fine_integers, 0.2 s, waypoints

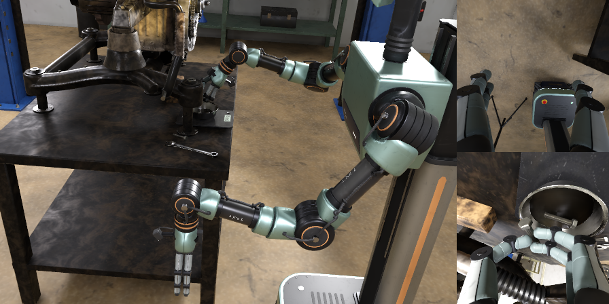R 589 -524 833, 59 -4 -80, -31 91 -28, 0, tips 0 -10 130, 12 9 131, -12 3 129. L 544 237 652, 0 0 -100, 0 -100 0, 126, tips 0 75 145, 12 -74 147, -12 -74 147. Camera 441 1117 1517, 1 -87 -49, -100 -5 6
58919,-52367,83259,-5138,24676,-2274,0,0,-1026,12974,1152,923,13103,-1151,333,12873,54402,23713,65208,-31400,-14,28,12610,0,7515,14544,1152,-7410,14652,-1151,-7410,14652

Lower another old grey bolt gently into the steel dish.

58909,-52334,82909,-5013,24671,-2304,0,0,-577,12705,1151,378,12832,-1151,411,12826,54411,23726,65211,-31399,-14,30,12610,0,7516,14543,1151,-7410,14652,-1152,-7410,14652
